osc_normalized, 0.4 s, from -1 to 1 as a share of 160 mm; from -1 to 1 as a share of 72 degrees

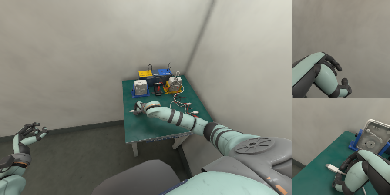R 483 -114 797, 10 45 -89, 98 -22 0, 5, tips 15 27 90, 15 52 91, 6 36 62. L 439 278 970, 70 -69 -19, -71 -71 -4, 12, tips 14 -22 91, 15 -56 92, 5 -36 62. Base. Head -21 45. Camera 120 -29 1386, 59 -26 -77, -36 -93 4

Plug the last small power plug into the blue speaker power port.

[0.000, 0.000, 0.000, 0.000, 0.000, 0.000, 1.00, 0.001, 0.038, 0.002, 0.004, -0.027, -0.001, 0.000, 0.000, 0.000, 0.002, 0.000, -0.002, 0.000, 0.000, 0.000, 0.71, 0.000, 0.000, 0.000, 0.000, 0.000, 0.000, 0.000, 0.000, 0.000, 0.000, 0.000, 0.000, 0.000, 0.000]
